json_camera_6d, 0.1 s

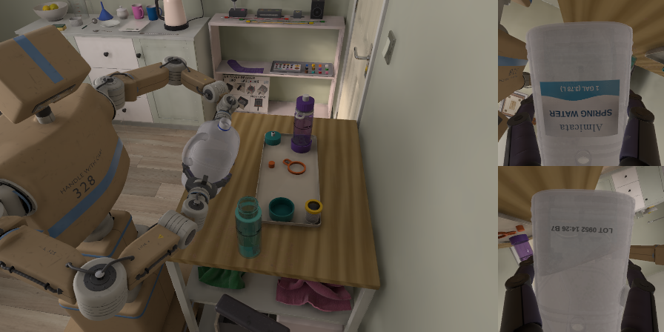R -132 8 1030, 4 -50 87, -93 -34 -15, 126, tips 0 -73 146, 0 72 147. L -124 -41 1084, -18 79 -59, 92 34 17, 126, tips 0 73 147, 0 -73 146. Base. Camera 847, -3 -75 -66
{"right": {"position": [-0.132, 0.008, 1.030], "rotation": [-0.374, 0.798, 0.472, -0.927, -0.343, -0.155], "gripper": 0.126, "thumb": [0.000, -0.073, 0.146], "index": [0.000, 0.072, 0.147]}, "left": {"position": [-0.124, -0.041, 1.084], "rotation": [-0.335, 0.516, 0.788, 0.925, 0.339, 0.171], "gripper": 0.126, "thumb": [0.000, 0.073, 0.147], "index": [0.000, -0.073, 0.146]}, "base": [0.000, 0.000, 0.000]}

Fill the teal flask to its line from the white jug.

{"right": {"position": [-0.149, 0.005, 1.005], "rotation": [-0.600, 0.679, 0.423, -0.800, -0.507, -0.320], "gripper": 0.114, "thumb": [0.000, -0.047, 0.151], "index": [0.000, 0.033, 0.152]}, "left": {"position": [-0.140, -0.041, 1.056], "rotation": [-0.554, 0.403, 0.729, 0.796, 0.513, 0.321], "gripper": 0.115, "thumb": [0.000, 0.042, 0.153], "index": [0.000, -0.032, 0.152]}, "base": [0.000, 0.000, 0.000]}
